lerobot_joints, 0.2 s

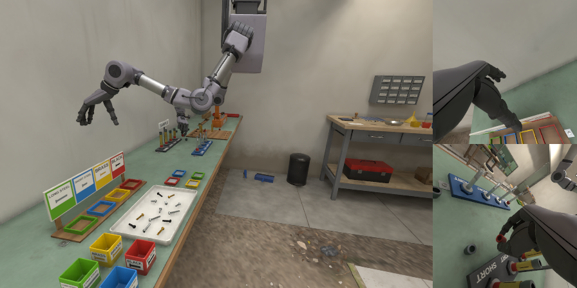R joints 12 15 73 61 -103 -126, 393 -250 53, 12 28 -95, -53 83 18, 5, tips 15 32 124, 22 60 125, 5 44 65, -12 41 57, -27 38 53. L joints 25 25 91 25 -79 1, 593 425 283, 0 0 -100, -100 0 0, 96, tips 15 12 123, 26 -105 124, 5 -106 125, -16 -106 122, -40 -102 103. Torso joints 647. Base. Camera 110 1223 464, 2 -95 -31, -100 -3 2
{"right_j1.pos": 12.1, "right_j2.pos": 14.9, "right_j3.pos": 73.2, "right_j4.pos": 61.1, "right_j5.pos": -103.3, "right_j6.pos": -126.3, "right_grip.pos": 5, "right_thumb_x.pos": 14.6, "right_thumb_y.pos": 32.0, "right_thumb_z.pos": 124.2, "right_index_x.pos": 21.6, "right_index_y.pos": 59.8, "right_index_z.pos": 125.4, "right_middle_x.pos": 5.0, "right_middle_y.pos": 43.7, "right_middle_z.pos": 64.7, "right_ring_x.pos": -11.6, "right_ring_y.pos": 41.2, "right_ring_z.pos": 57.1, "right_little_x.pos": -27.3, "right_little_y.pos": 38.3, "right_little_z.pos": 52.6, "left_j1.pos": 24.6, "left_j2.pos": 24.8, "left_j3.pos": 91.3, "left_j4.pos": 24.7, "left_j5.pos": -78.8, "left_j6.pos": 0.6, "left_grip.pos": 100, "left_thumb_x.pos": 15.0, "left_thumb_y.pos": 12.0, "left_thumb_z.pos": 123.1, "left_index_x.pos": 25.9, "left_index_y.pos": -105.4, "left_index_z.pos": 124.4, "left_middle_x.pos": 5.0, "left_middle_y.pos": -106.2, "left_middle_z.pos": 125.3, "left_ring_x.pos": -16.1, "left_ring_y.pos": -106.3, "left_ring_z.pos": 121.7, "left_little_x.pos": -39.7, "left_little_y.pos": -102.0, "left_little_z.pos": 103.2, "t1.pos": 646.8, "forward.pos": 0.0, "left.pos": 0.0, "turn_left.pos": 0.0}

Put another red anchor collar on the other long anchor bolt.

{"right_j1.pos": 9.1, "right_j2.pos": 14.7, "right_j3.pos": 80.3, "right_j4.pos": 64.7, "right_j5.pos": -105.3, "right_j6.pos": -105.8, "right_grip.pos": 0, "right_thumb_x.pos": 17.5, "right_thumb_y.pos": 45.5, "right_thumb_z.pos": 120.2, "right_index_x.pos": 20.6, "right_index_y.pos": 47.8, "right_index_z.pos": 120.9, "right_middle_x.pos": 5.0, "right_middle_y.pos": 44.7, "right_middle_z.pos": 63.2, "right_ring_x.pos": -11.5, "right_ring_y.pos": 41.3, "right_ring_z.pos": 56.9, "right_little_x.pos": -27.1, "right_little_y.pos": 38.5, "right_little_z.pos": 51.8, "left_j1.pos": 24.6, "left_j2.pos": 24.8, "left_j3.pos": 91.3, "left_j4.pos": 24.7, "left_j5.pos": -78.8, "left_j6.pos": 0.6, "left_grip.pos": 100, "left_thumb_x.pos": 15.0, "left_thumb_y.pos": 11.9, "left_thumb_z.pos": 123.1, "left_index_x.pos": 25.9, "left_index_y.pos": -105.4, "left_index_z.pos": 124.4, "left_middle_x.pos": 5.0, "left_middle_y.pos": -106.2, "left_middle_z.pos": 125.3, "left_ring_x.pos": -16.1, "left_ring_y.pos": -106.3, "left_ring_z.pos": 121.7, "left_little_x.pos": -39.7, "left_little_y.pos": -102.0, "left_little_z.pos": 103.2, "t1.pos": 646.7, "forward.pos": -0.1, "left.pos": 0.0, "turn_left.pos": 0.0}
